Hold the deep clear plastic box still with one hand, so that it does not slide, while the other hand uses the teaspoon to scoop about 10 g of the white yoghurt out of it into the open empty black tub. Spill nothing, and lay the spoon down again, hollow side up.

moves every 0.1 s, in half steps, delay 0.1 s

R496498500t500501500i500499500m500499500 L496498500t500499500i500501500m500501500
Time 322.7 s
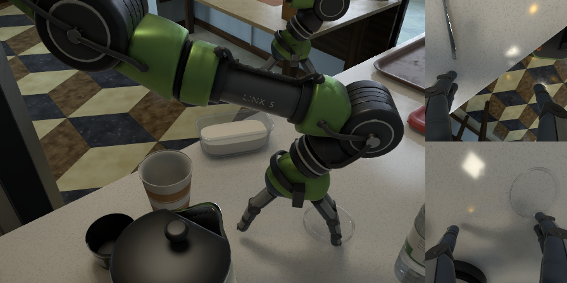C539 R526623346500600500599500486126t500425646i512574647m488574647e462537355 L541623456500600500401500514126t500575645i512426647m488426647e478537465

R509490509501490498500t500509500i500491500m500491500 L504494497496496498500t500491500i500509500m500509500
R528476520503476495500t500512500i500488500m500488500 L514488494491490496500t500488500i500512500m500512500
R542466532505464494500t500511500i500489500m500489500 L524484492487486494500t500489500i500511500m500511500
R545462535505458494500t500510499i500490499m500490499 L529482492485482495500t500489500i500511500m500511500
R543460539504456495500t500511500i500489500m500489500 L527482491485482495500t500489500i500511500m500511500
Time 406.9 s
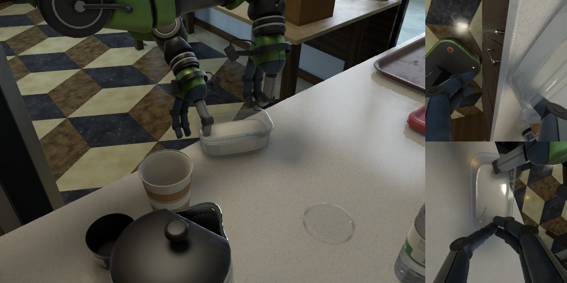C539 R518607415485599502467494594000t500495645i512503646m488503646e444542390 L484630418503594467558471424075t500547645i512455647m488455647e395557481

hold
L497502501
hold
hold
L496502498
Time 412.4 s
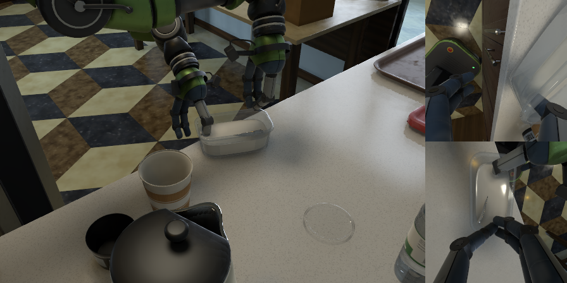C539 R518607415485599502467494594000t500495645i512503646m488503646e444542390 L484630418503594467558471424075t500547645i512455647m488455647e395557481

hold
hold
hold
hold
Lt500497501
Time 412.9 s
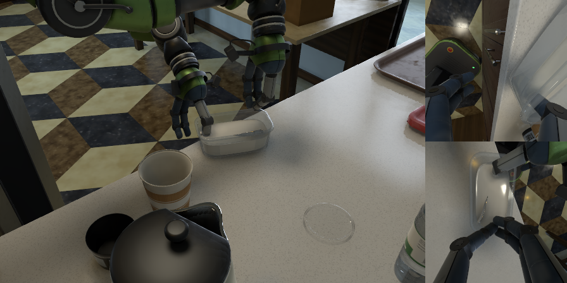C539 R518607415485599502467494594000t500495645i512503646m488503646e444542390 L484630418503594467558471424075t500547645i512455647m488455647e395557481

hold
hold
hold
hold
hold
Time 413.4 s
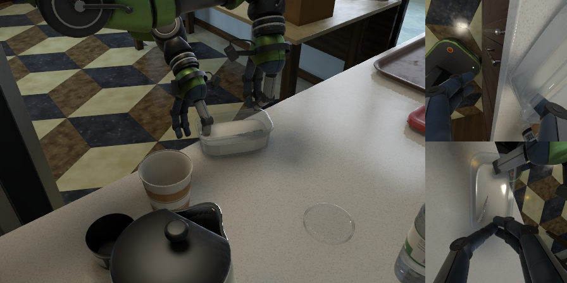C539 R518607415485599502467494594000t500495645i512503646m488503646e444542390 L484630418503594467558471424075t500547646i512455647m488455647e395557481

hold
hold
Lt500497500
hold
hold
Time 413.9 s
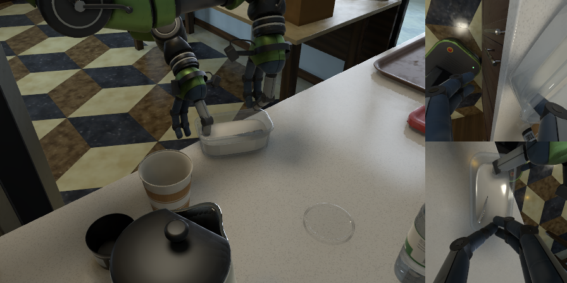C539 R518607415485599502467494594000t500495645i512503646m488503646e444542390 L484630418504594467558471424075t500547646i512455647m488455647e395557481

hold
Lt500498500
hold
hold
hold
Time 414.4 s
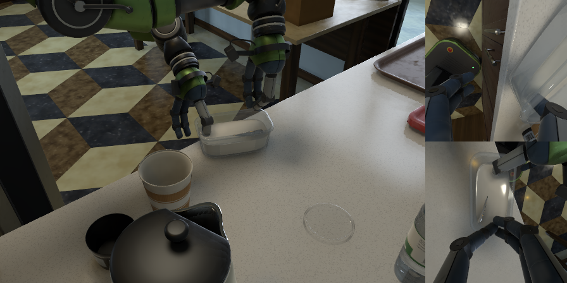C539 R518607415485599502467494594000t500495645i512503646m488503646e444542390 L484630418503594467558471424075t500547646i512455647m488455647e395557481

hold
hold
hold
hold
hold
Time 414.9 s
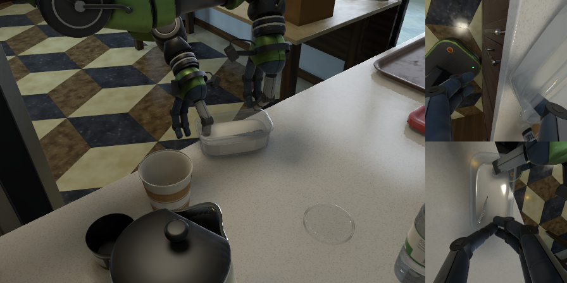C539 R518607415485599502467494594000t500495645i512503646m488503646e444542390 L484630418503594467558471424075t500547646i512455647m488455647e395557481

hold
hold
Lt500497499
hold
hold
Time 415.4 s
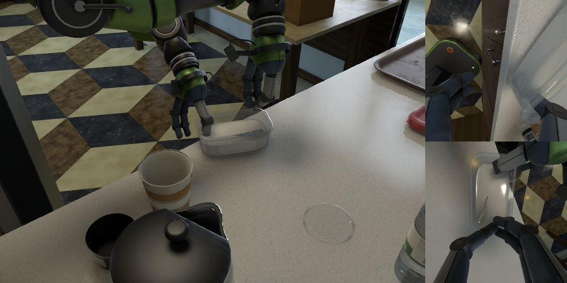C539 R518607415485599502467494594000t500495645i512503646m488503646e444542390 L484630418503594467558471424075t500547645i512455647m488455647e395557481

hold
Lt500497501
hold
hold
hold
